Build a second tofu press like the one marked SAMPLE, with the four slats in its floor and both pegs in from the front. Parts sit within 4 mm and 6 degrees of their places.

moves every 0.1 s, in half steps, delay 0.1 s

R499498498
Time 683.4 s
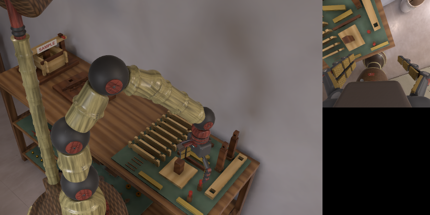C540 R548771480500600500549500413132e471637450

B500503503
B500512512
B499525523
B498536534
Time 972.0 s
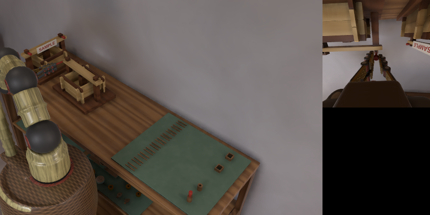C540 R360790674569500572428500569015e350709567

hold
hold
hold
hold
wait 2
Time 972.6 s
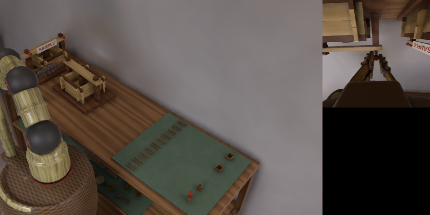C540 R360790674569500572428501569015e350710567

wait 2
R504496500
R506494503
R509494507
R509494505
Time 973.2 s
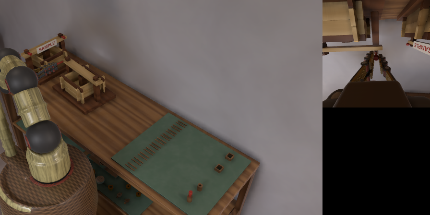C540 R361790675569500572428501569015e351710567

R509496505498500502500
R509494505
R509494505
R509494505
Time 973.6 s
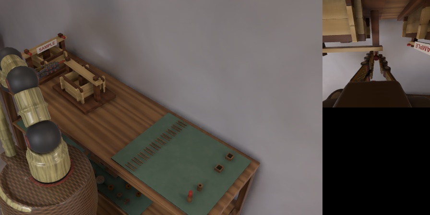C540 R363790677569501572428501569015e352709568

R509496505
R509496505
R509496505
R509494505
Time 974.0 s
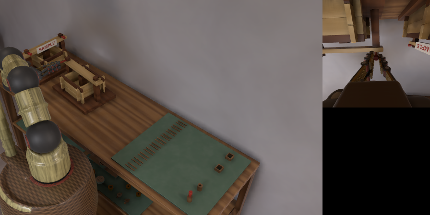C540 R365790679569501572428501569015e353709569

R509494505
R507494505
R507496505
R509496505
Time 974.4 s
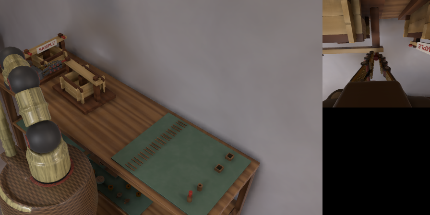C540 R366790680569501572428501569015e354710570

R509496505
R509494505
R509494505
R509496505
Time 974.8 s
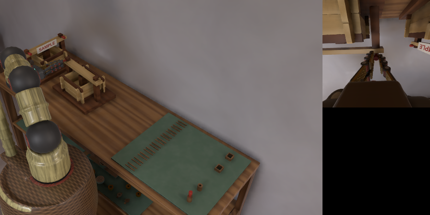C540 R368790682569501572428501569015e355710571

R509496505
R509496505
R509494505
R509494505
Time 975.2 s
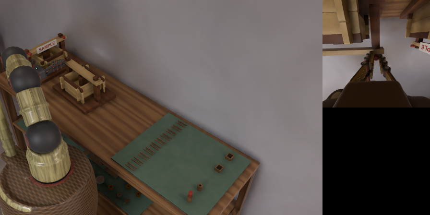C540 R370790684569501572428501569015e356711571

R507496505
R506496503
hold
hold
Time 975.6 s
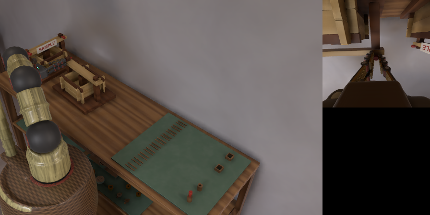C540 R371790686569501572428501569015e357711572

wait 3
R503494496
hold
R503496496
hold
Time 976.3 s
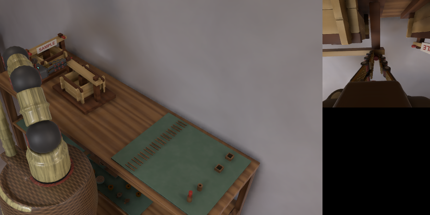C540 R372790685569502572428501569015e357710572

hold
R501494496500502500515
hold
R500496498500500500500
hold
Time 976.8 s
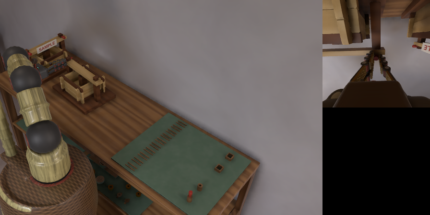C540 R372790685570502572428501570015e357711572

hold
hold
hold
hold
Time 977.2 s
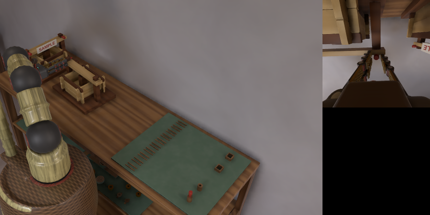C540 R372790685570502572428501570030e357711572

hold
R491494479
R476494453
R489496427498504502500
R525498410493514507506e500468472
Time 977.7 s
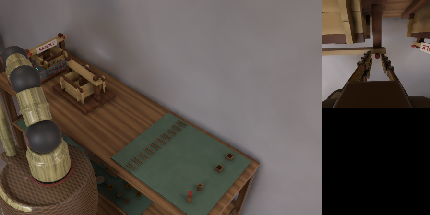C540 R369790681569502572428501569030e356709570

R560498404489522511500e514462470
R577498408488526516500
R582500411488528518500
R580502413488528518500
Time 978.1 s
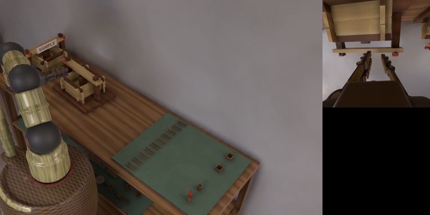C540 R379790662577512562437501578036e358698563

R582502413490528515500
R584500413490528517500
R584500413490528519500
R584500413490528519500
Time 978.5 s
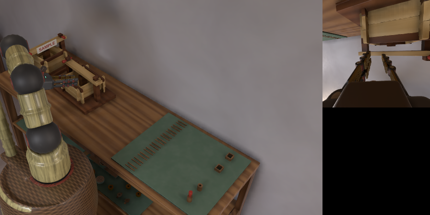C540 R396791644585526546452500588036e366687558

R582500413492530519500
R582500413492530519500
R582500413494528519500
R582500411494528519500
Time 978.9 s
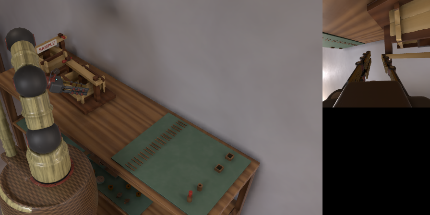C540 R414792626587540527470500595036e376676553

R582500411495528521500
R580500413497528521500
R580500413499528520500
R580500413499528520500
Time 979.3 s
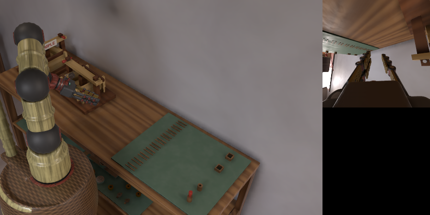C540 R431793608584554509489500599036e388667546

R580500413499526520500
R580500413501526520500
R580500413502528520500
R580498413502528518500
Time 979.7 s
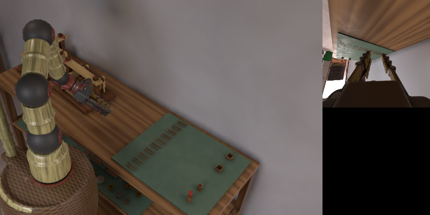C540 R448794589575566494508500600036e400659537

R580498413502526518500
R580500413504526520500
R580500415506526519500
R580500415506526517500
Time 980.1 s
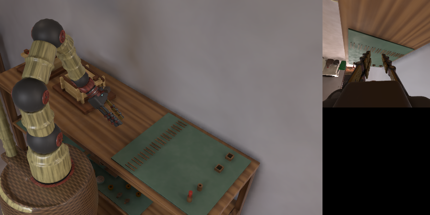C540 R466794571562577483527500596036e411653528

R580498413506526517500
R578498416506526517500
R580500415508526515500
R580500415510526515500
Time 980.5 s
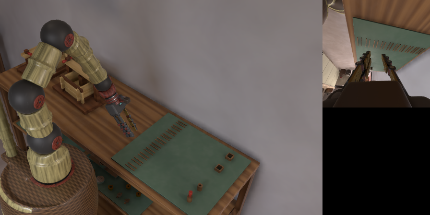C540 R483795553546586477545500589036e421649519

R580500413510526515500
R580498415510524515500
R580500415512524515500
R580500415512526513500
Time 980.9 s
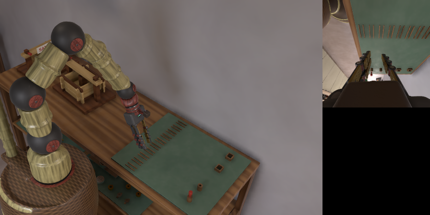C540 R499796536530592476561501580036e432647512

R580500415512526513500
R580500415514526512500
R580498415513526510500
R578498416513524510500
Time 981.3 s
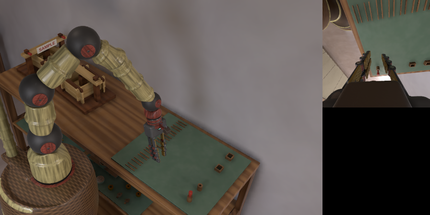C540 R517796518516597482575500566036e446647505

R578500418515524508500
R578500418515526508500
R577502420515526508500
R575506422515524508500
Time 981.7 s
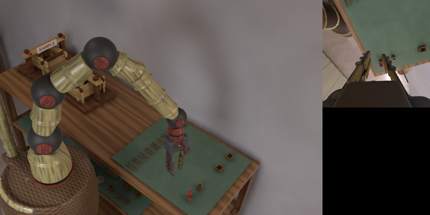C540 R534797500505600492586500551036e460651495

R562514434513518504500
R546520450
R525520471500502498500
R507512489
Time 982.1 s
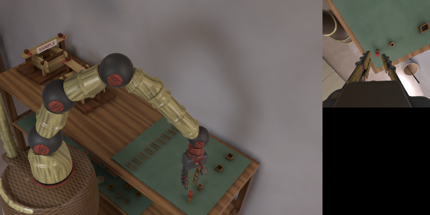C540 R548801486499600501592501539036e473659486

hold
R496500500
hold
hold
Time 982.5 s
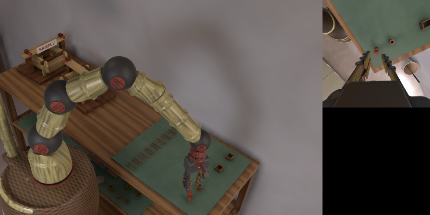C540 R549803484500600500592500539036e474660485

hold
hold
hold
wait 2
R494496503
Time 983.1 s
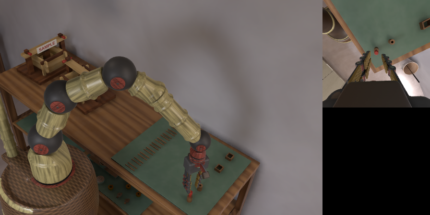C540 R550803484500600500592500540036e474660485

hold
hold
hold
R498524502
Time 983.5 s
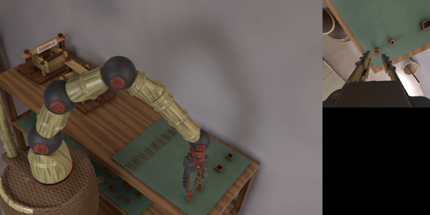C540 R549803485500600500592500540036e474660486

R498550502
R496554502
R498538500
R496518500
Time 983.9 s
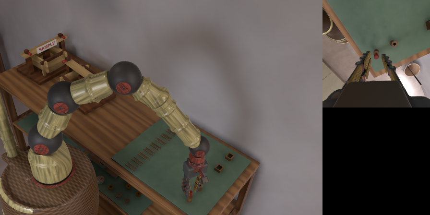C540 R549813485499600500592501540036e479665486

hold
hold
R496496500500500500473
hold
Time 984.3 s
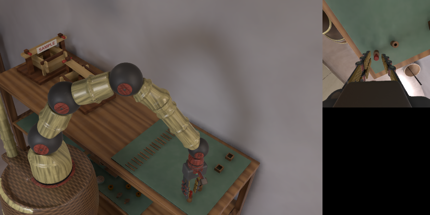C540 R549814485500600500592500540036e480666486

hold
hold
hold
hold
hold
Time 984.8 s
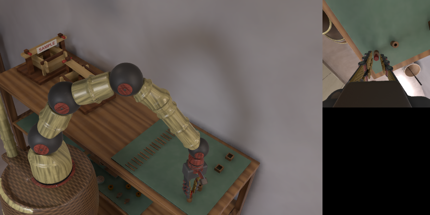C540 R549814485500600500592500540021e480666486

hold
hold
hold
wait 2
R496464499
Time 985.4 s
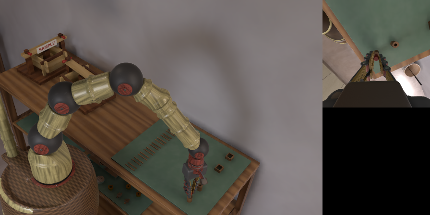C540 R549814485500600500592500540015e480666486

R492434503
R476420519498496498500
R455432540494490497500
R439454558487482494500
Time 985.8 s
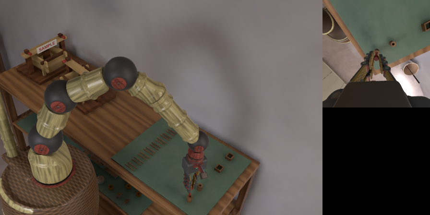C540 R547804487501600499591500541015e473659487

R428474568481474490500
R424488570478470489500
R424492570480470488500
R424494568482470486500
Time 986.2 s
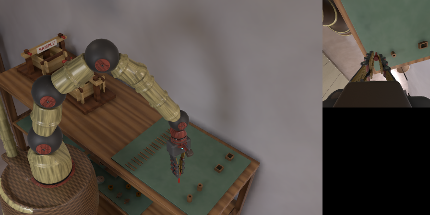C540 R533797501509599487583499556015e458650497

R424494568484470486500
R424494570484470484500
R424494570484470484500
R424494570486470484500
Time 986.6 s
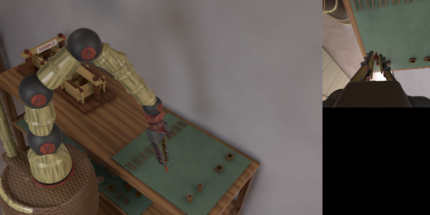C540 R517797516525594478568500573015e443647505

R426494570488470481500
R426494570490470481500
R426494570492470481500
R426494568491470479500
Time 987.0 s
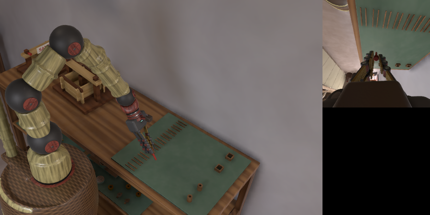C540 R501796531543587475550500587015e428649509

R426496568491470479500
R426496570493470479500
R428496570494470481500
R428496570495470478500
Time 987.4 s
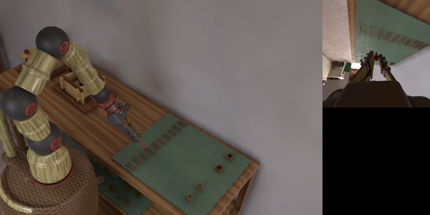C540 R485795547562576482529499596015e417652513

R428496570497470478500
R426494570499470478500
R426494570499470478500
R428496568499468478500
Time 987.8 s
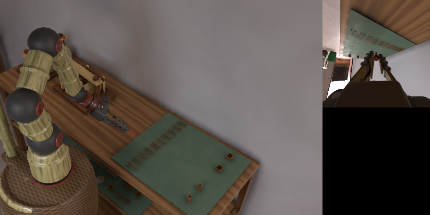C540 R469794562577563495507499600015e408657519

R428494570501468478500
R428494570503470477500
R428494570505470477500
R428494570505470477500
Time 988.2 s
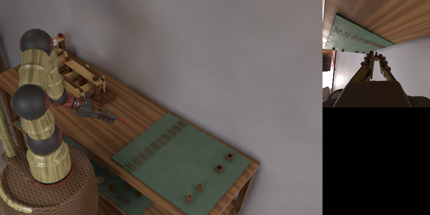C540 R453793578586549515484499599015e398663527

R428494570507470477500
R426494570509470477500
R428494570509468477500
R428494571509468479500
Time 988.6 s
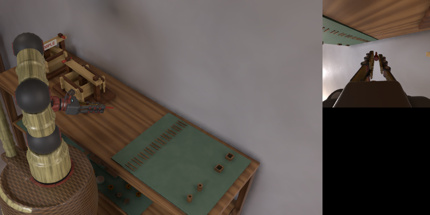C540 R437792594588532536462499593015e387672534

R428494570512470480500
R428494570514470480500
R428492571516468480500
R433492573516470480500
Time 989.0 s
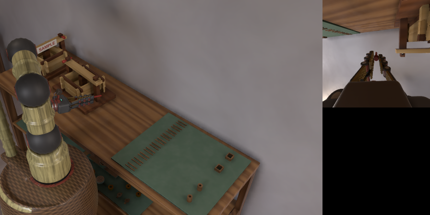C540 R420791610581515557442499582015e378682540

R442494572514474484500
R462496563509482491500
R484496548
R497494527
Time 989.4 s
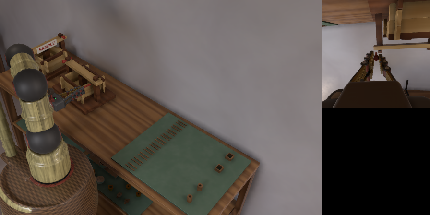C540 R407791625569500572428499569015e374691546

Re514518480
hold
hold
Re505512493
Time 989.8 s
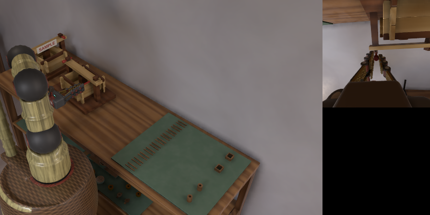C540 R407790629569500573427499569015e375692545

Re503512492
hold
hold
R501496496500500498500
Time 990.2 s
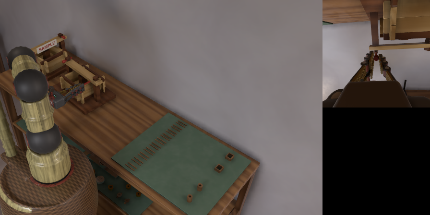C540 R407790629569500572428499569015e375693544

hold
R504498500
R506496503498500502500
R509496505
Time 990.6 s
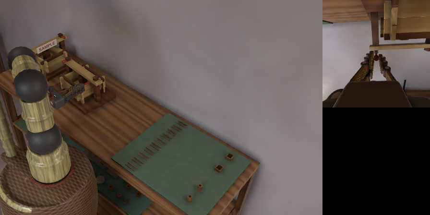C540 R407790629569499572428500569015e375693545

R509494505
R509494505
R509494507498500500500
R509496505
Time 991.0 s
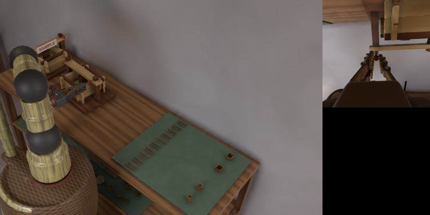C540 R409790631569501572428500569015e377692545

R509496505
R509496505500500502500
R509496505
R507496505
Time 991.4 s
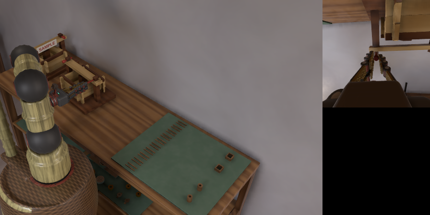C540 R411790633569502572428500569015e378692546

R507496505
R509496505
R509496505
R509496505
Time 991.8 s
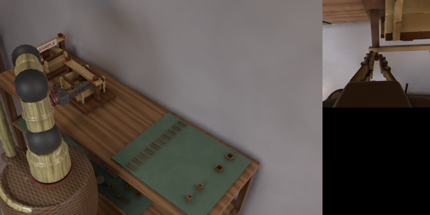C540 R412790634569502572428500569015e379692547

R509496505
R509496505
R507496505
R507494505
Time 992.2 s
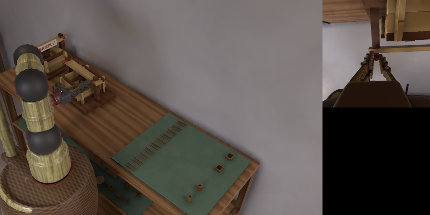C540 R414790636569502572428500569015e381692548

R509494507
R509496507
R509496505
R509496505
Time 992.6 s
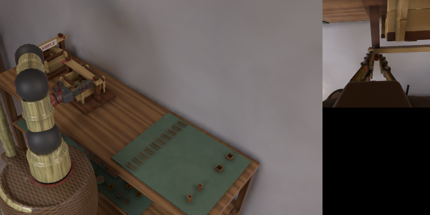C540 R416790638569502572428500569015e382692549

R509496505
R509496505
R506496503
hold
